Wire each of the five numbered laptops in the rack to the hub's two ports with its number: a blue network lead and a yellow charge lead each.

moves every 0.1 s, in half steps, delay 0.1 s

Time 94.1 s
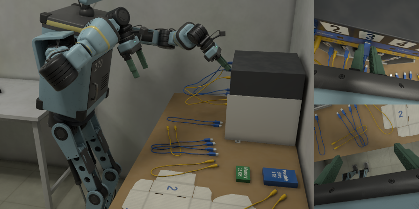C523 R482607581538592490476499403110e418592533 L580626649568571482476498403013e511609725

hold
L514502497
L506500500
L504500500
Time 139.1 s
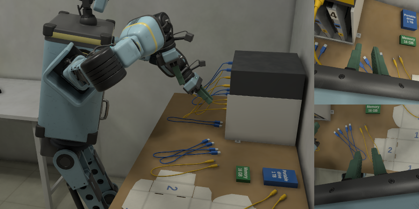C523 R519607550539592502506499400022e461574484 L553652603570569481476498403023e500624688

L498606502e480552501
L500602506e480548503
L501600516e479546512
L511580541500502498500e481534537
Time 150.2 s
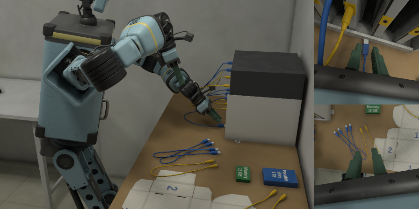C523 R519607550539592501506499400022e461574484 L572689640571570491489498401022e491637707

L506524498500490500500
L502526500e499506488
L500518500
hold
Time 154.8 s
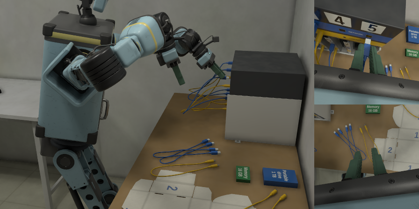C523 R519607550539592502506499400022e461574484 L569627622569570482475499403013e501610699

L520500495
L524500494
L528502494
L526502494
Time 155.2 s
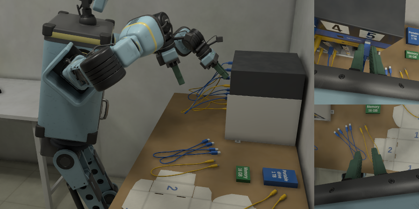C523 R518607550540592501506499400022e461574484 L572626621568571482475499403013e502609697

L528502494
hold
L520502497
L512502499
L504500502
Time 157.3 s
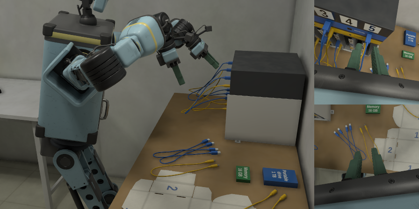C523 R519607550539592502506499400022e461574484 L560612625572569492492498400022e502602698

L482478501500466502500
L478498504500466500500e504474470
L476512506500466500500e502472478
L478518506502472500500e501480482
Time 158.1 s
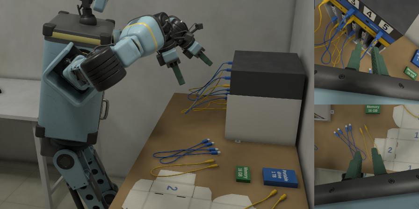C523 R519607550539592502506499400022e461574484 L553613626569570517526498403022e504595690

hold
hold
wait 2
L502502500
hold
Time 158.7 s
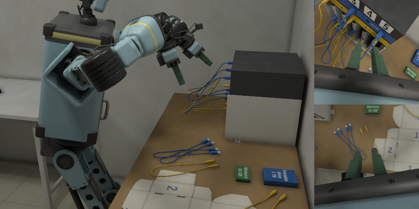C523 R519607550539592502506499400022e461574484 L553613626569570517526498403022e504595690

L500502498
hold
hold
B500499500
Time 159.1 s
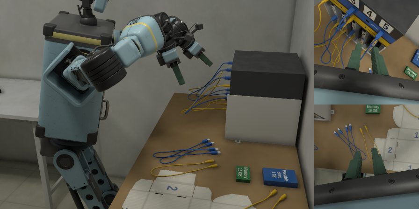C523 R519607550539592502506499400022e461574484 L553613626569570517526498403022e504596690

B499496500
L500500500 B498491500
B498486500
B497482499
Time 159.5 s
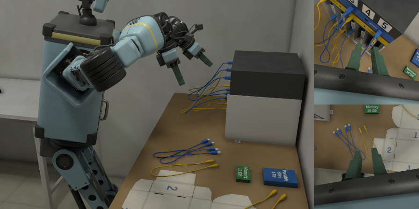C523 R518607546539592501506499400022e461574480 L553613622569570516526497403022e503596687

B496478499
B496474499
B495470500
B495467499
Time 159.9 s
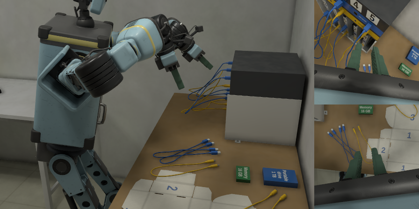C523 R517607534539592501506499400022e459574469 L551613610569570516525497403022e502596676

B494465499
B494464499
B494463499
B494462499
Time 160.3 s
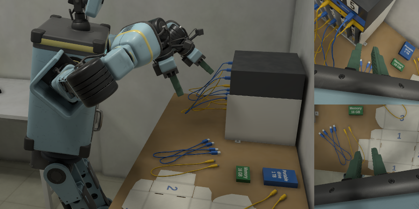C523 R515607518539592501505499400022e457574454 L550613594569570516525498403022e501596660

B493462499
B493463499
B494464499
B495466500
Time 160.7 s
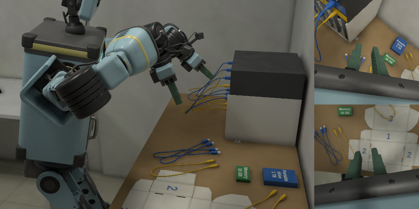C523 R513607503539592501505499400022e455574437 L548613579570570516525498403022e499596643

B495468500
B495471499
B495475499
B496479499
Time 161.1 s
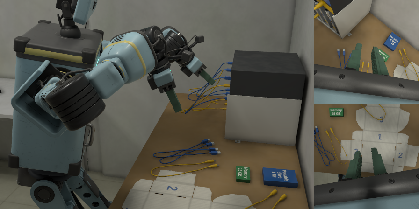C523 R511607489539592501505499400022e453574425 L546613565570570516525498403022e498596630

B497483500
B498487500
B499492500
hold
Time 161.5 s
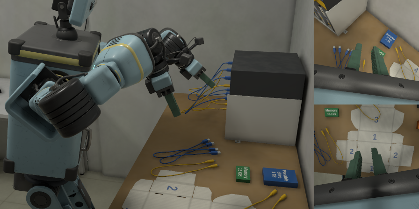C523 R511607484539592501505499400022e452574419 L546613560570570516525498403022e497596624

hold
hold
L500530502e499498508
L500562500e499508512
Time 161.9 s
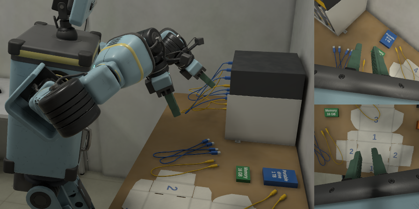C523 R511607485539592501505499400022e452574419 L546615560570570516525497403022e497595625

L502588500e501532512
L502602502e501552508
L500608502e496558506
L500608502e494558504
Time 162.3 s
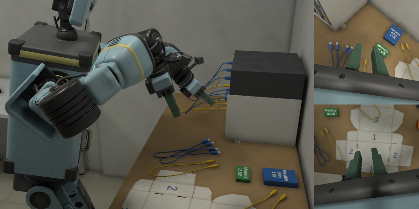C523 R511607485539592501505499400022e452574419 L546636560569570516525498403022e497605627

L500610500e494558502
L500612502e492558501
L500608500e490554497
L500606500e486558495
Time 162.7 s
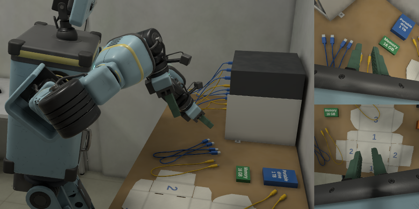C523 R511607485539592501505499400022e452574419 L546663560569570516525498403022e495616627

L498610500e483568493
L500604502
L500588502
L500564502500500500500
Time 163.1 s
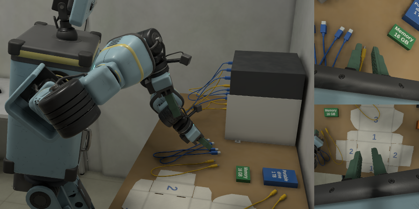C523 R511607485539592501505499400022e452574419 L547681561569571516525498403022e491629625

L500534500
L500512500
hold
hold
hold
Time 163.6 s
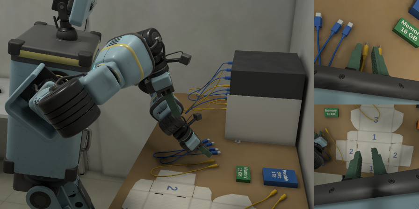C523 R511607485539592501505499400022e452574419 L547686561569571516525498403022e490632625

hold
L498498500
hold
L500498498
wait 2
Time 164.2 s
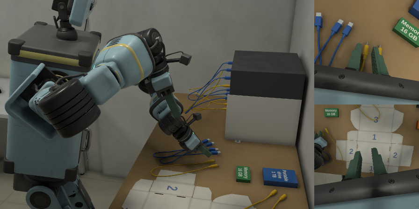C523 R511607485539592501505499400022e452574419 L546686561569571516525498403022e491632625

L506518500
L512534501500498500500e497510488
L510542499e495512486
L508534499
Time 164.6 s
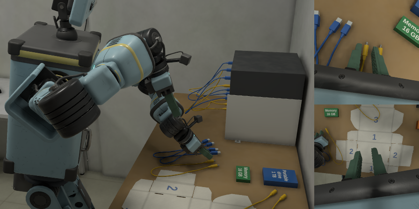C523 R511607485539592501505499400022e452574419 L548691561569571517526498403022e490634623

L502522500
hold
hold
hold
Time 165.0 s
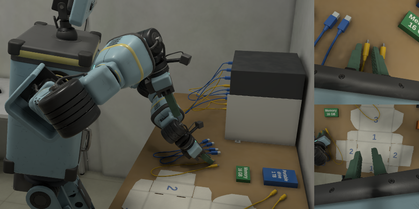C523 R511607485539592501505499400022e452574419 L548694560569571517526498403022e489635622

L502500500500500500478
hold
hold
hold
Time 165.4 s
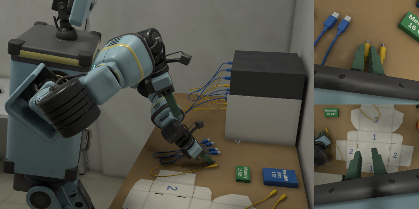C523 R511607485539592501505499400022e452574419 L549694561569571517526498403011e489635622

L496486500
L488460503500504500500
L482432505500508500500
L479414510500508502500e515456539
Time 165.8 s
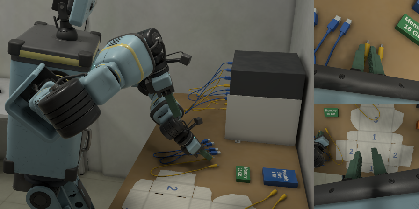C523 R511607484539592501505499400022e452574419 L546686561569571515523498403011e490632626

L477404510500508502500e515448537
L474400508500510500500e513448535
L477402514500512500500e509450539
L480406523500512500500e503450546
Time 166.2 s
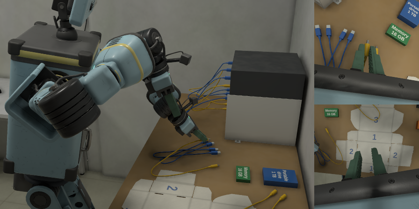C523 R511607484539592501505499400022e452575419 L541665563570571509515497401011e493621634

L493422545500512500500
L511448571500514500500
L522478591500516502500
L529492598500516500500e457480603
